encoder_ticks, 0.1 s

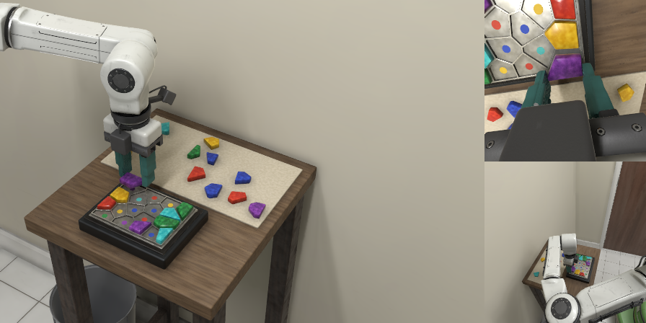R joints -23 88 97 115 -85 -85 110, 642 -218 65, 0 0 -100, 39 92 0, 42. Torso joints 399. Base. Camera -245 -476 836, 78 5 -63, 10 -99 4
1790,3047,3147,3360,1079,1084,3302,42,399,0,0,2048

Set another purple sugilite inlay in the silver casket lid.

1790,3043,3151,3359,1083,1086,3302,36,399,0,0,2048
